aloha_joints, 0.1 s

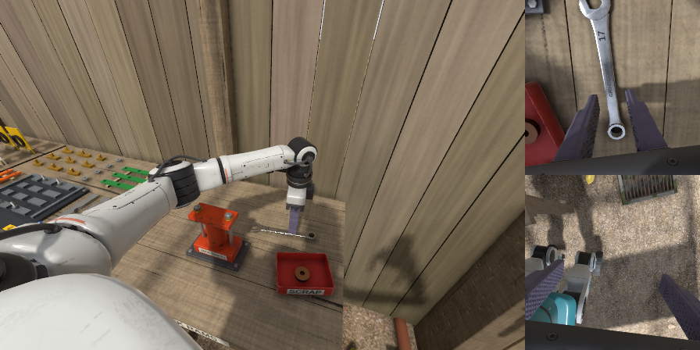R joints 128 63 -84 119 -53 115 -114, 300 -270 362, 0 0 -100, 0 -100 0, 128. L joints 67 37 -66 71 -110 93 -33, 560 278 42, 0 -1 -100, 89 46 -1, 36. Torso joints 379. Base. Camera 138 56 546, 64 53 -56, 64 -77 0
[1.178, 0.645, -1.158, 1.243, -1.913, 1.623, -0.575, 0.28, 2.237, 1.092, -1.460, 2.072, -0.917, 2.000, -1.995, 1.00, 0.379, 0.000, 0.000, 0.000]

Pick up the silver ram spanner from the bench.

[1.174, 0.648, -1.158, 1.247, -1.914, 1.620, -0.575, 0.28, 2.237, 1.092, -1.460, 2.072, -0.917, 2.000, -1.995, 1.00, 0.379, 0.000, 0.000, 0.000]
